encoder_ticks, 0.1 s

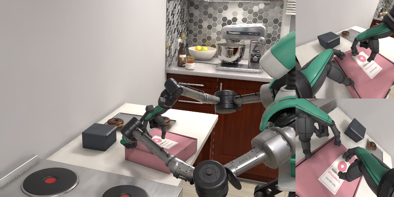R joints 77 14 -58 87 43 -100 57, 557 9 84, -19 1 -98, 98 -2 -19, 47, tips 15 17 125, 25 82 125, 6 76 125, -10 40 66, -21 39 59. L joints 63 41 -45 82 97 -65 7, 577 100 81, -30 -56 -77, -87 50 -2, 88, tips 15 6 125, 24 -100 126, 7 -95 126, -10 -40 66, -22 -39 59. Torso joints 232. Base. Camera 103 1293 681, 34 -89 -30, -93 -36 0
2919,2202,1383,3034,2532,912,2694,47,15,17,125,25,82,125,6,76,125,-10,40,66,-21,39,59,2766,2510,1533,2982,3151,1308,2129,88,15,6,125,24,-100,126,7,-95,126,-10,-40,66,-22,-39,59,232,0,0,2048

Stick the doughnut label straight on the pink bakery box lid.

2926,2198,1389,3030,2544,900,2687,59,15,5,125,24,77,126,6,89,125,-10,40,65,-21,39,59,2774,2507,1529,2976,3146,1299,2138,93,15,6,125,24,-99,126,3,-105,126,-10,-40,66,-21,-39,59,231,0,0,2048
